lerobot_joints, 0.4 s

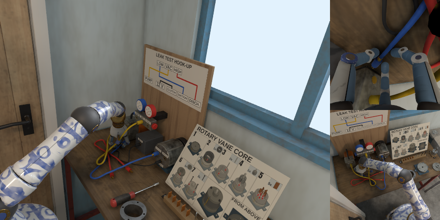R joints 4 54 38 68 -31 52 -74, 675 208 818, 22 18 -96, -31 95 10, 29, tips 0 -22 147, 19 11 146, -20 11 147. Torso joints 417. Base. Camera -35 -638 1536, 72 56 -41, 65 -75 10
{"j1.pos": 3.7, "j2.pos": 54.4, "j3.pos": 38.2, "j4.pos": 67.5, "j5.pos": -31.1, "j6.pos": 52.1, "j7.pos": -73.9, "grip.pos": 20, "thumb_x.pos": 0.0, "thumb_y.pos": -22.1, "thumb_z.pos": 146.7, "index_x.pos": 18.9, "index_y.pos": 11.1, "index_z.pos": 146.2, "middle_x.pos": -19.6, "middle_y.pos": 11.5, "middle_z.pos": 146.5, "t1.pos": 417.0, "forward.pos": 0.0, "left.pos": 0.0, "turn_left.pos": 0.0}

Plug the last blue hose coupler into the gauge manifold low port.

{"j1.pos": 3.7, "j2.pos": 54.8, "j3.pos": 38.2, "j4.pos": 67.5, "j5.pos": -31.2, "j6.pos": 51.6, "j7.pos": -74.0, "grip.pos": 10, "thumb_x.pos": 0.0, "thumb_y.pos": -13.8, "thumb_z.pos": 146.6, "index_x.pos": 13.0, "index_y.pos": 7.9, "index_z.pos": 147.0, "middle_x.pos": -13.2, "middle_y.pos": 7.7, "middle_z.pos": 146.6, "t1.pos": 416.9, "forward.pos": 0.2, "left.pos": 0.0, "turn_left.pos": 0.0}
